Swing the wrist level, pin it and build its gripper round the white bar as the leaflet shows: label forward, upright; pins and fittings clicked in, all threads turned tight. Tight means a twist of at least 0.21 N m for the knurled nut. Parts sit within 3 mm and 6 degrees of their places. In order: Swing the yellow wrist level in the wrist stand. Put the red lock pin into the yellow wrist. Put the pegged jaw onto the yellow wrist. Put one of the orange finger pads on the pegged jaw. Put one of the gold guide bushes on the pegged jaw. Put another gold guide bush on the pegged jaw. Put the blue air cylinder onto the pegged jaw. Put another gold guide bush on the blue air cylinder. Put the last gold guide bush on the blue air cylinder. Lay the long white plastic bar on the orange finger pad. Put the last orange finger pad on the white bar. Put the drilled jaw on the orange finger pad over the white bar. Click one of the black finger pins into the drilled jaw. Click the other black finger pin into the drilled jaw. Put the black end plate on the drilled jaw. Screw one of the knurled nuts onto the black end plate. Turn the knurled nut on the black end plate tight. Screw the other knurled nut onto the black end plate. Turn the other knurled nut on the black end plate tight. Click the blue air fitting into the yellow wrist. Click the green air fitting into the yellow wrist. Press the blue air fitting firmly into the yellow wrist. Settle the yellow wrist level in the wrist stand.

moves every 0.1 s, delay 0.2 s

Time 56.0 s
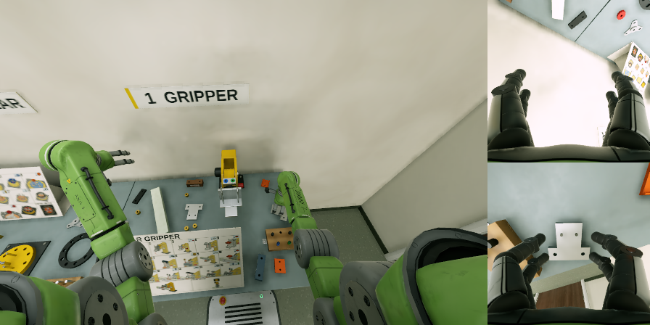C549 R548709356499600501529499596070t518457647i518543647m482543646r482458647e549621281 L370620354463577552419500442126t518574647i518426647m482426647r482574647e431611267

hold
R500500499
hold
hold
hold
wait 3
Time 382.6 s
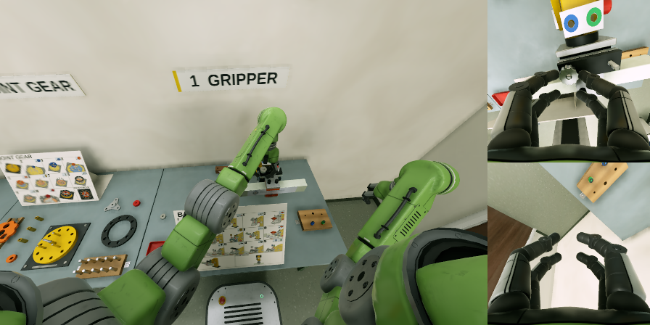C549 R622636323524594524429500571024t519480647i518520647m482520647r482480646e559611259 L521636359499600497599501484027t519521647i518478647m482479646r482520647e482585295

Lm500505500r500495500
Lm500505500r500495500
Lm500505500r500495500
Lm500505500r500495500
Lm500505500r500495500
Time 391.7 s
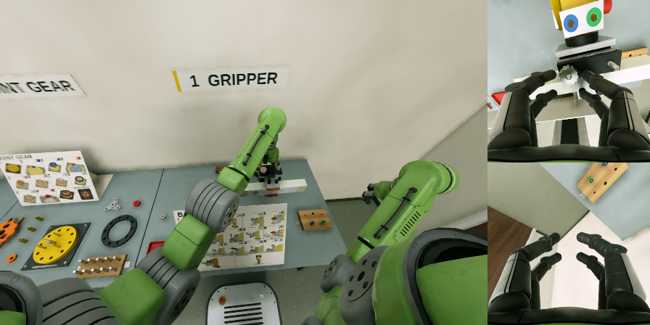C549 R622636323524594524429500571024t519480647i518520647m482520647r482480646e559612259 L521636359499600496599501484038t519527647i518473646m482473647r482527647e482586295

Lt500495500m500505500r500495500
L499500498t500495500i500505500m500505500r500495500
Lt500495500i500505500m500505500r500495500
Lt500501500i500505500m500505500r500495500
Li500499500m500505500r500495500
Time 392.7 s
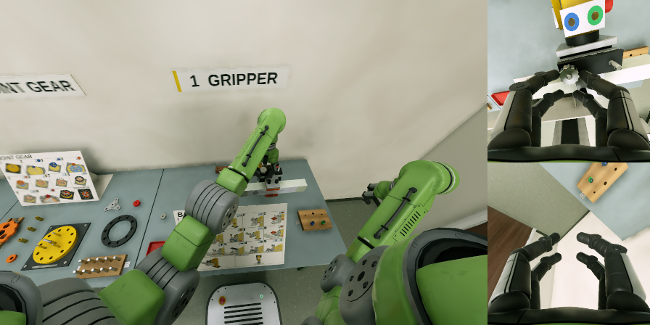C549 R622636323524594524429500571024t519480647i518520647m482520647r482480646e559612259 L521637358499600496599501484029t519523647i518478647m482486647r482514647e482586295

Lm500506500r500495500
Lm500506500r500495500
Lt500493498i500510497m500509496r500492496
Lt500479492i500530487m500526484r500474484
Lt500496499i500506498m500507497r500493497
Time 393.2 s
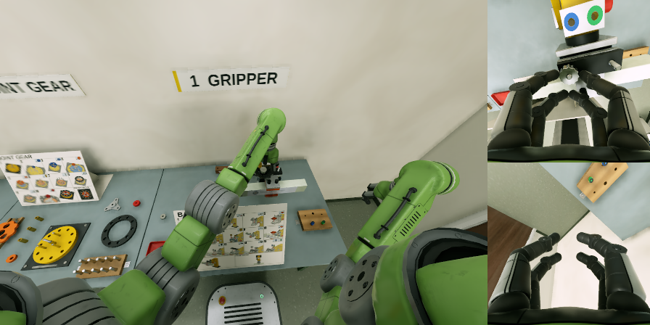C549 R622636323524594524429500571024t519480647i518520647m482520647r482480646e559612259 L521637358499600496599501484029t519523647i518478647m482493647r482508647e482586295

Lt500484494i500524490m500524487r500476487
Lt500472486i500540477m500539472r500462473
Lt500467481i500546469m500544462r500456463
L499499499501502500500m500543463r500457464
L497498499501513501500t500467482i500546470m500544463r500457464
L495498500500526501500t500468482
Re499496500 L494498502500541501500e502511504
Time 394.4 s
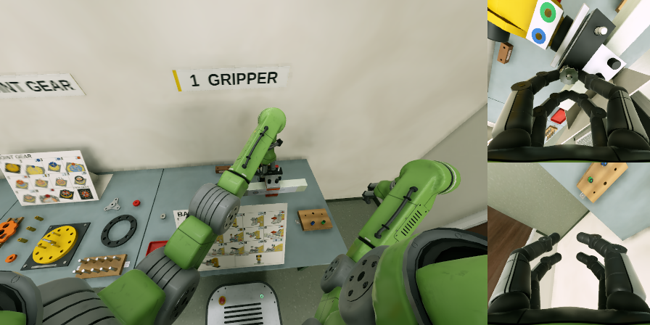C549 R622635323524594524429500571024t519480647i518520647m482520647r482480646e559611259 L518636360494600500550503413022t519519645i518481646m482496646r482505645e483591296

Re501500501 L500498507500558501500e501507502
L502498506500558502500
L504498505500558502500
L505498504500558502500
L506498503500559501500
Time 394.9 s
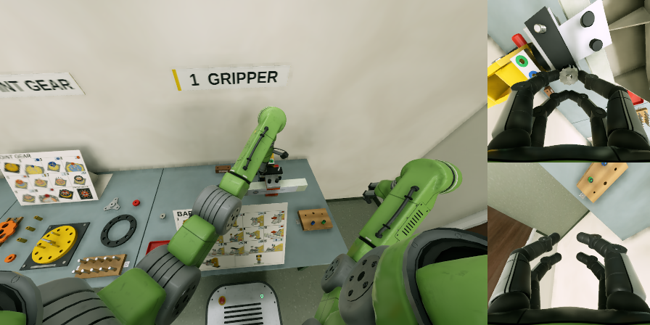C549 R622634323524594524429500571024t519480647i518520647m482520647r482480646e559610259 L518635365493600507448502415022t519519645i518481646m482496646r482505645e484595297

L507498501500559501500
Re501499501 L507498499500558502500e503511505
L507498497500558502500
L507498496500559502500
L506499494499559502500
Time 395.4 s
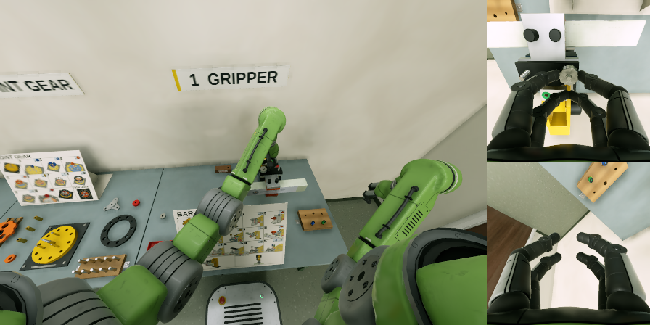C549 R622634323524594524429500571024t519480647i518520647m482520647r482480646e558610259 L522636367500599511400499505022t519519645i518481646m482496646r482505645e485601298

L505499492499558502500
L504499491500558502500e500499502
L502498490500558502500
L501498490500558502500
L499499490500558502500
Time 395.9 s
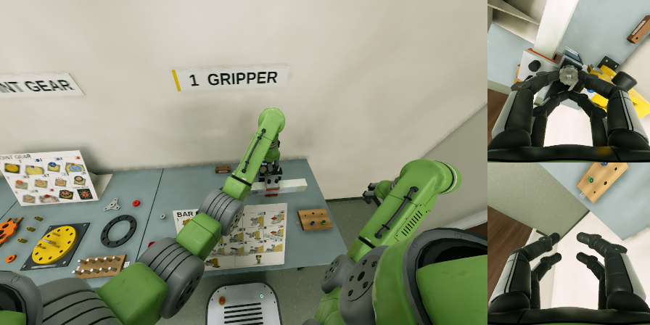C549 R622635323524594524429500571024t519480647i518520647m482520647r482480646e558610258 L525636364506600507456497590022t519519645i518481646m482496646r482505645e485604299

L497498490500558502500
L495498490500558502500
L493498491500558502500
L492498493500558502500
L491498494500556503500
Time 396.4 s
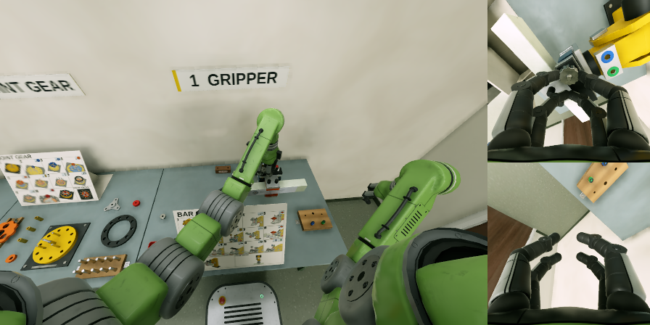C549 R622635323524594524429500571024t519480647i518520647m482520647r482480646e558610259 L525637360506600500558497581022t519519645i518481646m482496646r482505645e485604299

L492498496500547502500
L493498497500536501500
L495498498500520501500
Lt500475488i500537480m500535475r500465476e499493498
L499498499501501500500t500491497i500514496m500514494r500486494
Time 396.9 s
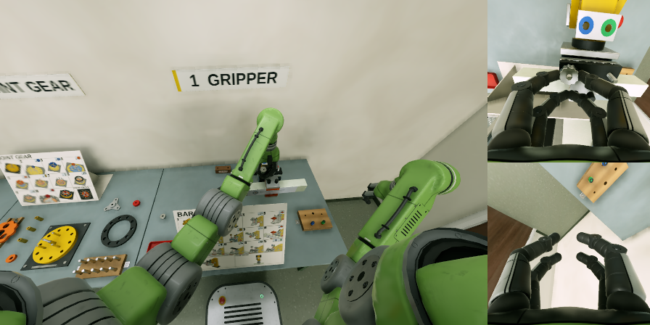C549 R622635323524594524429500571024t519480647i518520647m482520647r482480646e558610259 L522637358501600496599500511022t519519646i518481646m482496646r482505645e484600298

Lt500501500i500499500m500500501r500500501
Lt500501500m500499500r500501500
L499499499t500501500i500499500m500499499r500501499
Lt500501500i500499500m500499499r500501499
Lt500505499i500495499m500494499r500506499
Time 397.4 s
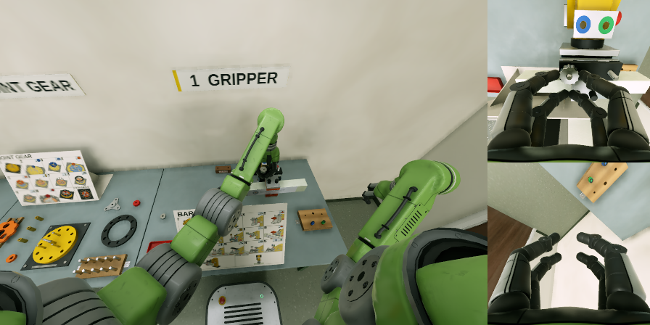C549 R622635323524594524429500571024t519480647i518520647m482520647r482480646e558610259 L522636358500600497600500508027t519522646i518479647m482494647r482507647e484600298

Lt500510500i500490500m500484500r500516500
Lt500508500i500492500m500481500r500517500
Lt500503501i500497501r500513501
L499499498500498500500t500498500i500502500
L500498499500487500500t500497500
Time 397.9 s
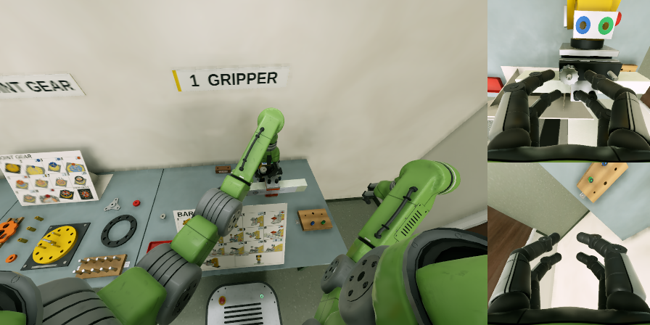C549 R622635323524594524429500571024t519480647i518520647m482520647r482480646e558610259 L522636358500600497600500508045t519531646i518470647m482478646r482522646e484600298

L503497499500473499500t500497500
L505496501500458498500r500501500
L505496502500448498500
L505497504500443498500
L504499505501442498500
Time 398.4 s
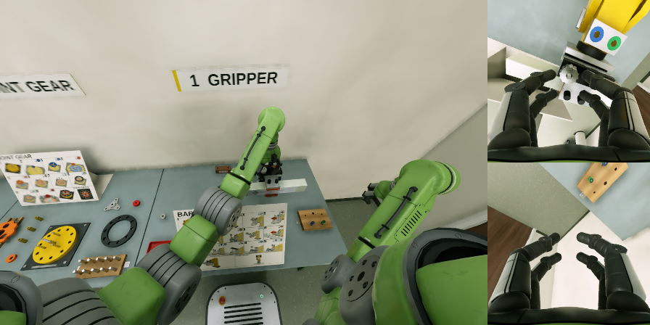C549 R622635323524594524429500571024t519480647i518520647m482520647r482480646e558610259 L524635359503600498585499553039t519527646i518472647m482473646r482527647e484598297

L502499506501442498500
L501499506500442498500
L499498507500442498500
L497498507501443498500
L495499506501442498500
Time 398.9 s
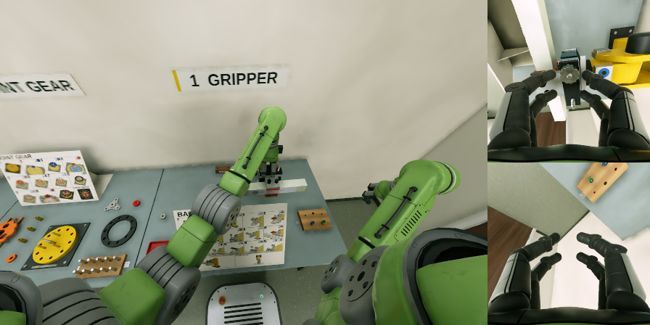C549 R622635323524594524429500571024t519480647i518520647m482520647r482480646e558610259 L526635363506600503495497600039t519527646i518472647m482473646r482527647e483593297

L494499505501442498500
L493499504500442498500
L492499502500443498500
L491499501501442498500e500496499
L491499499501442498500e500500501
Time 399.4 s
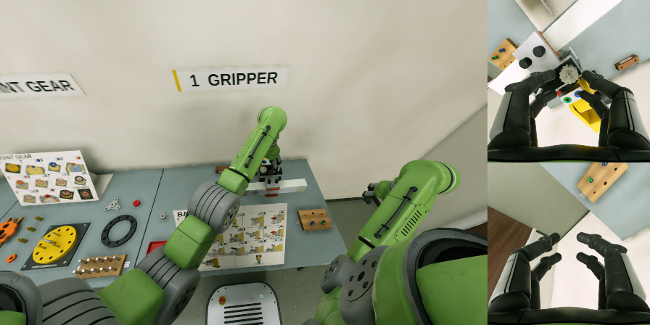C549 R622635323524594524429500571024t519480647i518520647m482520647r482480646e558610259 L523635366502600509410498543039t519527646i518472647m482473646r482527647e483589296

L491499497500442498500e501500501
L492499496500442498500e501499501
L492500495500442498500e500500501
L493499493501442498500e500499501
L494499492501442498500e500499501
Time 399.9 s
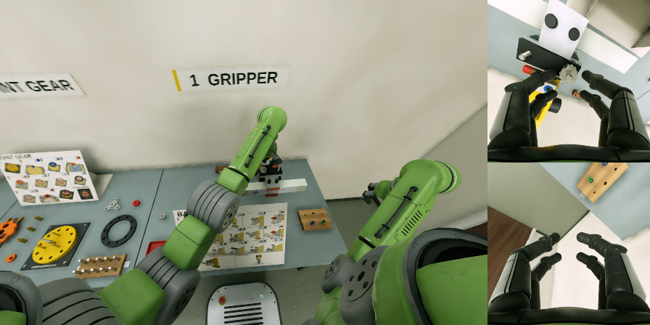C549 R622635323524594524429500571024t519480647i518520647m482520647r482480646e558610259 L519635366496600509418502442039t519527646i518472647m482473646r482527647e483587295

L496500491500442498500e500499502
L498500490500442498500e501499502
L500499490500441498500e500498502
L501500491500441498500e500497501
Re500500500 L502500492500442498500e500497501
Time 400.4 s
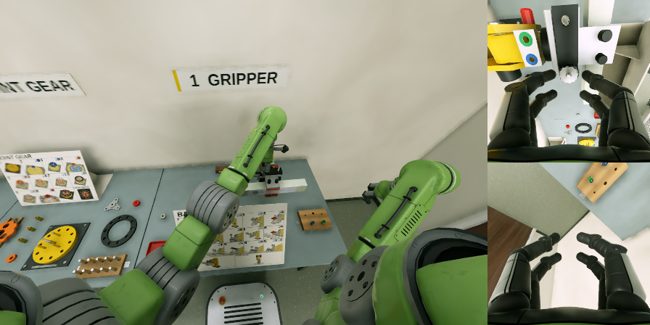C549 R622635323524594524429500571024t519480647i518520647m482520647r482480646e558610259 L517635362493600503511504401039t519527646i518472647m482473646r482527647e483588295

Re500501501 L504501492500442498500e500498500
L505502493500444498500
L505502495500452498500e500499500
L504501497501464499500e501503500
L502501498500480499500e501503500
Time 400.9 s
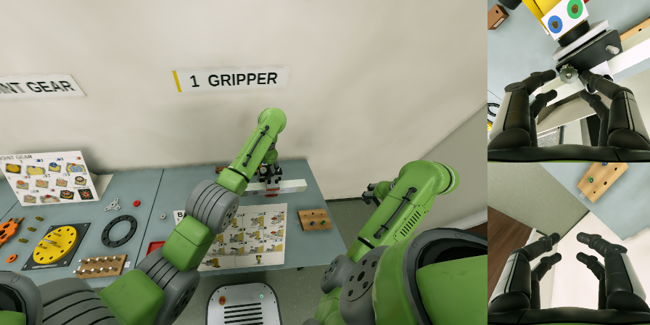C549 R622636323524594524429500571024t519480647i518520647m482520647r482480646e558611259 L520636359497600497592502460039t519527646i518472647m482473646r482527647e482586295

hold
L499500499500499500500
hold
Lr500503500
hold
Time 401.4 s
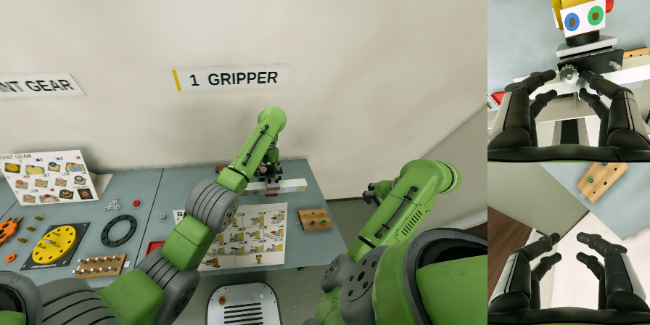C549 R622635323524594524429500571024t519480647i518520647m482520647r482480646e559610259 L521636358499600497599501484039t519527646i518472647m482473646r482525646e482586295

Lr500503501
Lr500503501
Lr500504501
hold
Lt500498500i500503500m500502500r500499501
Lt500496500i500505500m500505500r500496500
L499499499t500496500i500505500r500496500
Lt500496500i500505500m500504500r500495500
Lt500496500i500505500m500504500r500495500
Lt500496500i500502500m500504500r500495500
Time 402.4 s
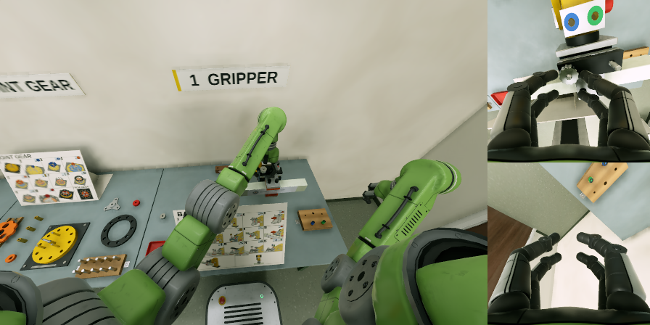C549 R622635323524594524429500571024t519480647i518520647m482520647r482480646e559610259 L521636358499600497599501484031t519523646i518477647m482477646r482523646e482586295

Lt500501500i500499500m500504500r500495500
Lm500504500r500495500
Lm500504500r500495500
Li500501500m500504500r500495500
Lm500504500r500495500
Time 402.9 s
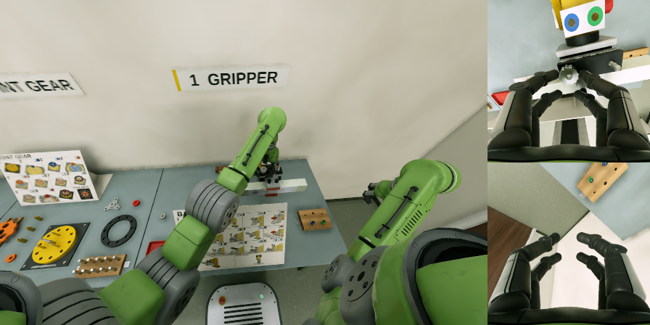C549 R622635323524594524429500571024t519480647i518520647m482520647r482480646e558610259 L521636358499600497599501484029t519523647i518477647m482482646r482516647e482586295

Lm500504500r500495500
Lm500505500r500495500
Lm500505500r500495500
Lm500505500r500495500
Lm500505500
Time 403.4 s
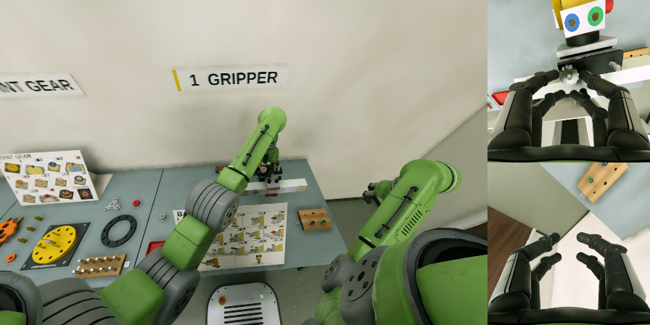C549 R622635323524594524429500571024t519480647i518520647m482520647r482480646e559610259 L521636358499600497599501484029t519523647i518478647m482488646r482509647e482586295

Li500502500m500503500r500499500
Lt500486495i500521492m500518490r500481489
Lt500473488i500538480m500534476r500465475
Lt499466482i500547469m500543464r500456462
L499499498500502500500r500457463
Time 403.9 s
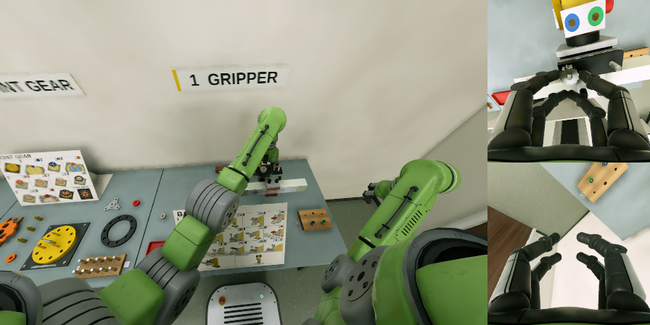C549 R622635323524594524429500571024t519480647i518520647m482520647r482480646e559610259 L521636358498600497599501484025t519521646i518480646m482494646r482504646e482586295

L498499498500513500500m500542466
L496498498500526501500
L494498500500539501500
Re501499501 L493499501500550501500e501514503
L493498502500555501500
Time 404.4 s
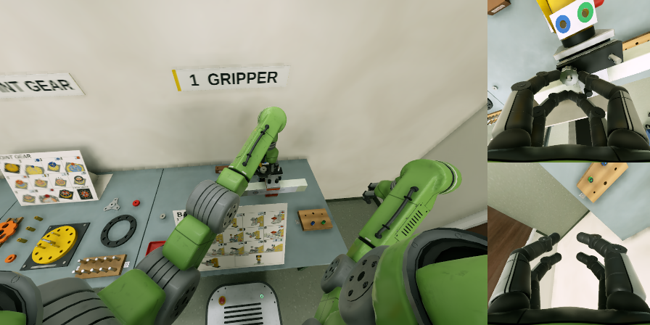C549 R622635323524594524429500571024t519480647i518520647m482520647r482480646e558610259 L520636359497600497592502460022t518519645i518481646m482494645r482503646e483587295

L494498504500555502500
L495498505500555502500
L496498505500555502500e501505502
L498498506500556502500
L499498506500556502500
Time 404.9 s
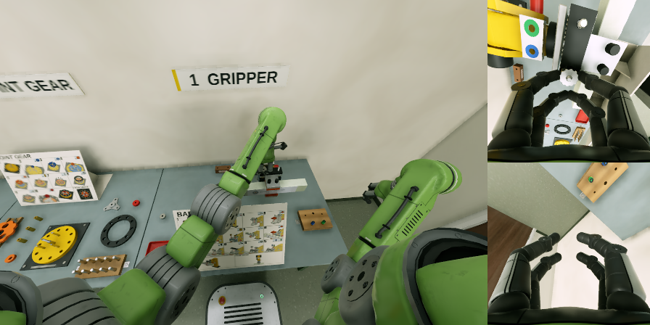C549 R622635323524594524429500571024t519480647i518520647m482520647r482480646e558610259 L517636362493600502517503402022t518519645i518481646m482494645r482503646e483593296

L500498506500555501500
L502498505500555501500
L503498504500555502500
L504498504500555502500
Re501500500 L505498502500555502500e503511505
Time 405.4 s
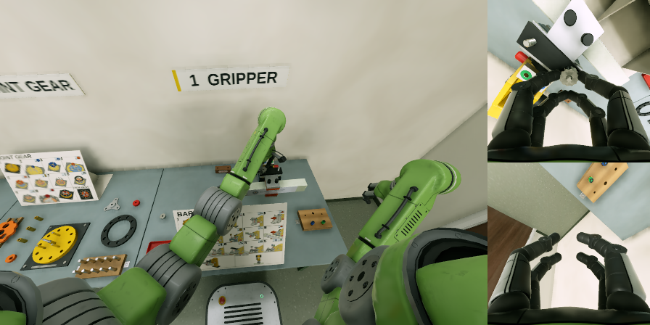C549 R622635323524594524429500571024t519480647i518520647m482520647r482480646e558610259 L519636366495600508426502433022t518519645i518481646m482494645r482503646e484598297

L506498501500556501500
L506498500500556501500
L506498499500554501500
L505498498501545501500
L504499497501534501500
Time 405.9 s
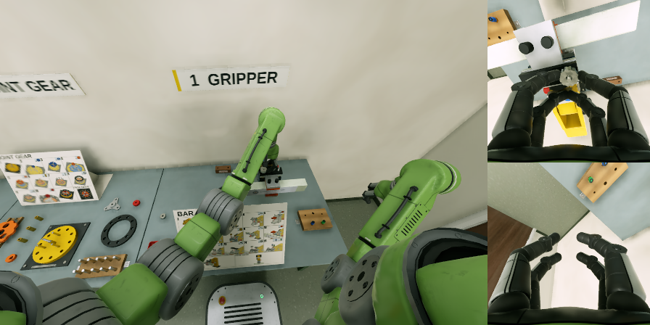C549 R622635324524594524429500571024t519480647i518520647m482520647r482480646e558610259 L523636367502600509404499527022t519519645i518481646m482494645r482503646e485603299

L501499497500519501500
L500499498500508500500t500475488i499537480m500534476r500465475
L499499499500502500500t500491497i500514495m500513494r500487493
Lt499500500i500500501m500500501r500501500
Lt499501500i500499500m500499500
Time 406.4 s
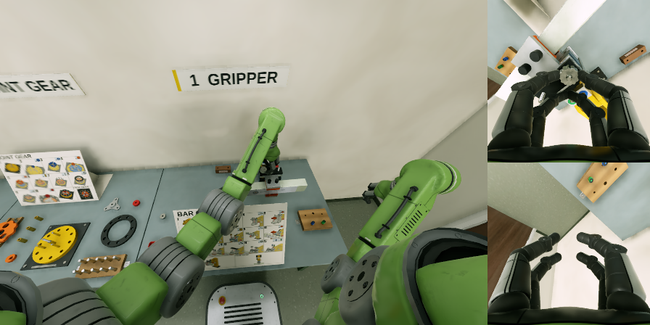C549 R622635323524594524429500571024t519480647i518520647m482520647r482480646e558610259 L524636366504600509423498564022t519519645i518481646m482494645r482504646e485604299

Lt499502500i500499500m500499500r500501500
Lt500502500i500499499m500498499r500501499
Lt500506500i500496499m500493499r500506499
Lt500509500i500491499m500484500r500515500
Lt500507501i500493500m500483501r500519501
Lt500502501i500497501
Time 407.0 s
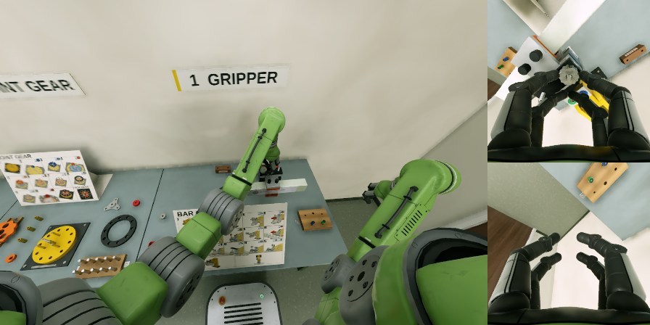C549 R622635323524594524429500571024t519480647i518520647m482520647r482480646e558610259 L524636366504600509423498564031t519524646i518477646m482490646r482508646e485604299

Lt500498501i500502501
Lt500496500
hold
Lt500499500
hold
hold
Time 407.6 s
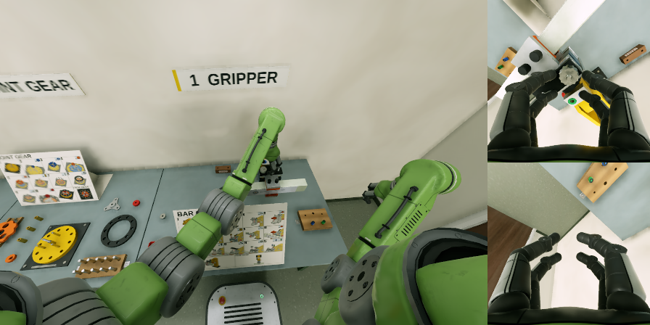C549 R622635323524594524429500571024t519480647i518520647m482520647r482480646e558610259 L524636366504600509423498564038t519527647i518473647m482474646r482527647e485604299

L499498499500497500500
L499498499500494500500
L498498499500493500500
L498499499500493500500
L498499499
Lt500497500i500503500m500503500r500497500
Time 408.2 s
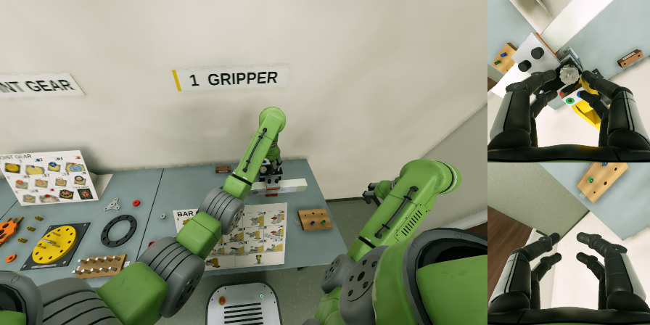C549 R622635323524594524429500571024t519480647i518520647m482520647r482480646e558610259 L524636366503600509418498557038t519527647i518473647m482473646r482527647e485603300

Lt500495500i500505500m500505500r500495500
Lt500495500i500505500r500495500
Lt500495500i500506500m500505500r500495500
Lt500495500i500505500m500505500r500495500
Lt500499500i500501500m500505500r500495500
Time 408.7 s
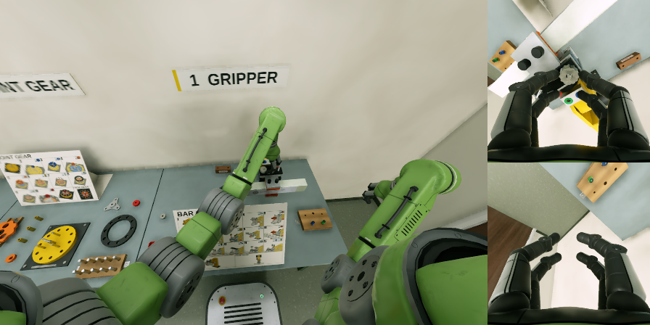C549 R622635323524594524429500571024t519480647i518520647m482520647r482480646e558610259 L524636366503600509417498555028t519522647i518478647m482478646r482522647e485603300

Lm500505500r500495500
Lm500505500r500495500
Lm500505500r500495500
Lm500505500r500495500
Lm500505500r500495500
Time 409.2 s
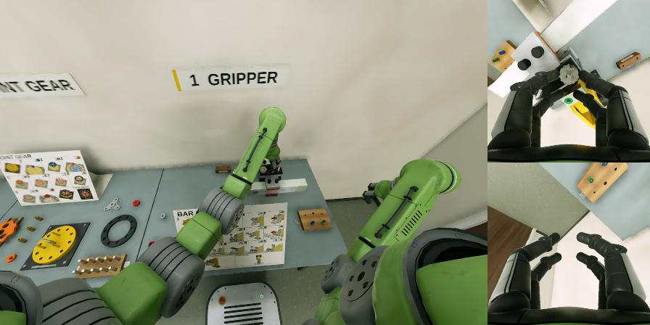C549 R622635323524594524429500571024t519480647i518520647m482520647r482480646e558610259 L524636366503600509417498556027t519522647i518478647m482485647r482515647e485603300

Lm500505500r500495500
Lm500505500r500495500
Lm500505500r500494500
Lt500492497i500511496m500508496r500491496
Lt500479491i500530486m500525484r500474484
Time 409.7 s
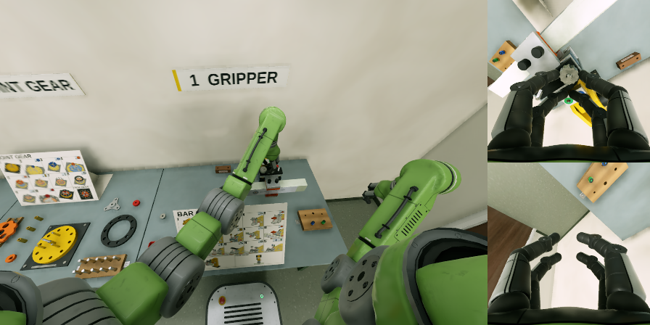C549 R622635323524594524429500571024t519480647i518520647m482520647r482480646e558610259 L524636366503600509417498556027t519522647i518478647m482492647r482508647e485603300

Lt500468483i500544473m500539469r500461469
Lt500465480i500547469m500541466r500459465
hold
Lt500466481
hold
L500498498500504500500
L500498498500508500500
L500498497500510500500
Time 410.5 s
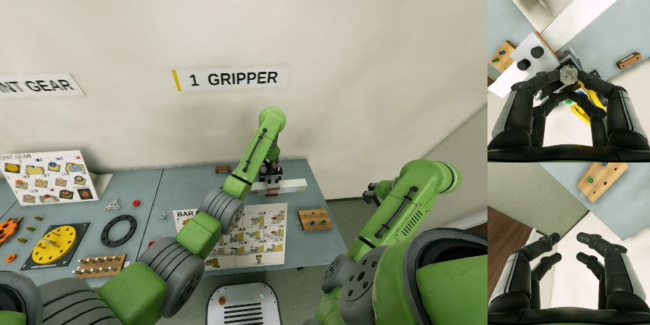C549 R622635323524594524429500571024t519480647i518520647m482520647r482480646e558610259 L524636366503600509417498556022t519519646i518481646m482495645r482504645e485603299

L500499497500511500500
L500499497500511500500
L500498497500509500500
hold
hold
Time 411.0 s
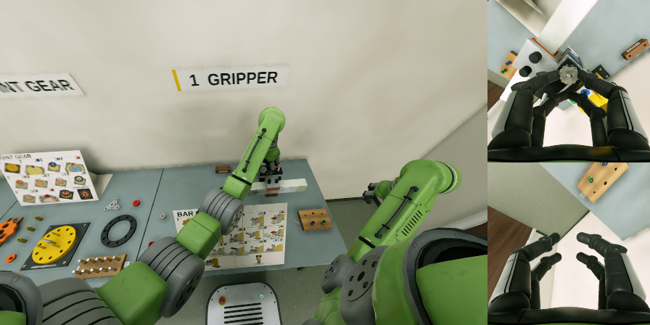C549 R622635323524594524429500571024t519480647i518520647m482520647r482480646e558610259 L525636366505600508429498570022t520519646i518481646m482495645r482504645e485603299

hold
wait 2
L499499498500504500500
L499499497500506500500
L499498497500505500500
L499498498500504501500
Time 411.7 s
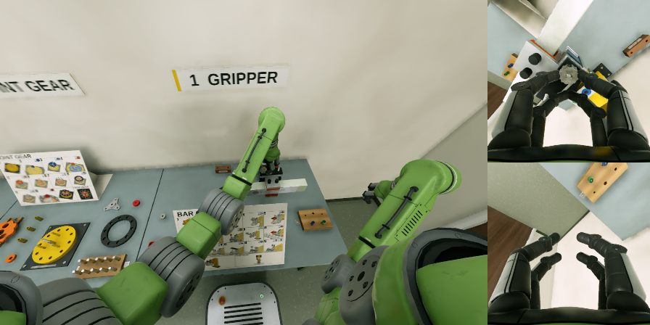C549 R622635323524594524429500571024t519480647i518520647m482520647r482480646e558610259 L525636366505600508432498573022t520519646i518481646m482495645r482504645e485604299

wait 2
Li501547469
Li501547469
Lt498467481i502547469
Li502547469
Li502547469
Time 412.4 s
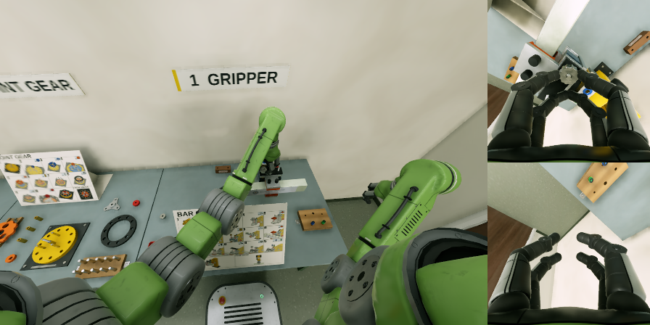C549 R622635323524594524429500571024t519480647i518520647m482520647r482480646e558610259 L525636366504600508434497575022t520519646i518481646m482495645r482504645e485603299

Li502547469
Li502547469
L499498498i502547469
Li502547469
L499497497i502547469
Li502547469
Li502546469
Li502546469
Li502546469
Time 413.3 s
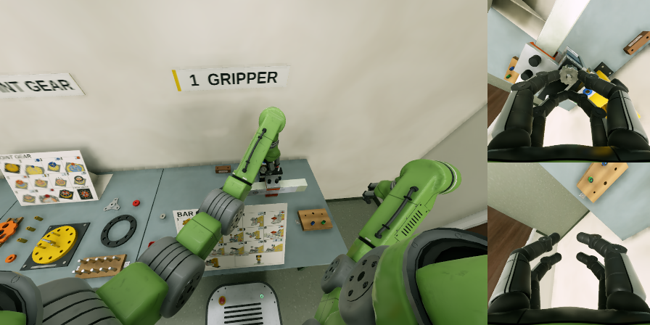C549 R622635323524594524429500571024t519480647i518520647m482520647r482480646e558610258 L525636365504600508434497575022t519519646i518481646m482495645r482504645e485603299

L500497498500503500500i502546469
L500497497500505500500i503546469
L500497497500505500500i503547469
L500497497500505500500i503546469
Li503546469
Li503546469
